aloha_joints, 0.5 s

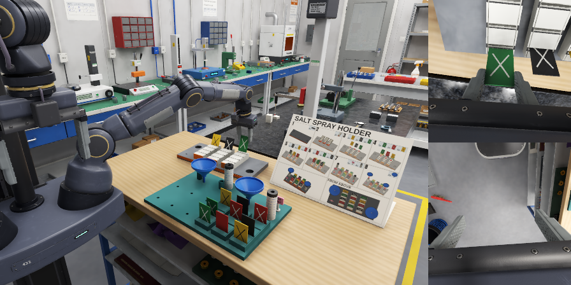R joints -44 19 -3 80 -14 93 41, 376 -30 381, 0 0 -100, 0 100 0, 110. L joints 62 49 -40 37 27 70 9, 198 838 116, -1 18 -98, -100 -9 0, 44. Torso joints 579. Base. Camera 869 -176 601, -60 70 -39, 76 65 0
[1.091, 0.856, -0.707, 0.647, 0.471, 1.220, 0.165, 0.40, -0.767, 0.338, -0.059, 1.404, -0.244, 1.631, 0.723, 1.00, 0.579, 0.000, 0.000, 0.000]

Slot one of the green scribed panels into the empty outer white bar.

[1.062, 0.856, -0.720, 0.722, 0.482, 1.160, 0.151, 0.31, -0.767, 0.339, -0.059, 1.401, -0.244, 1.633, 0.723, 1.00, 0.578, 0.000, 0.000, 0.000]
